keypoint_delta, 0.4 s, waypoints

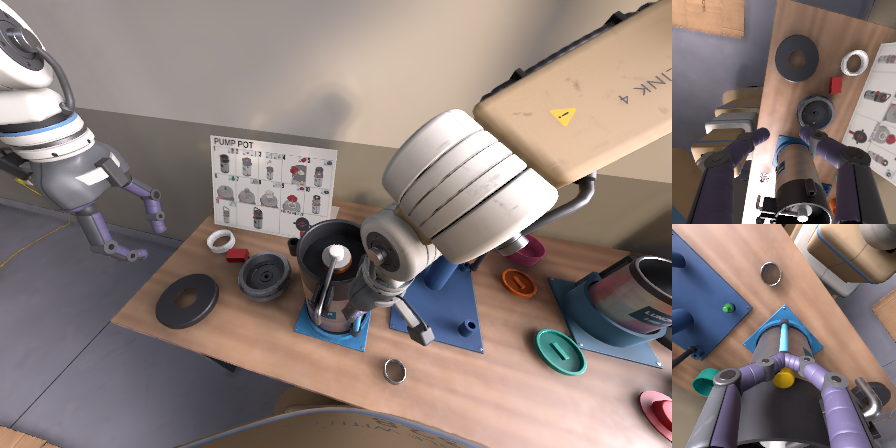R 52 391 165, -6 99 12, -87 1 -50, 0, tips 0 -4 140, 0 4 141. L -289 265 220, 0 100 0, 1 0 100, 34, tips 0 26 146, 0 -25 147. Base. Camera 594, 0 73 69, 100 0 0

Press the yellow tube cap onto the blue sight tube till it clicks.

R498498505502500501495500497t500494504i500503503 L500500502499500495499500504i500500500 B500500500
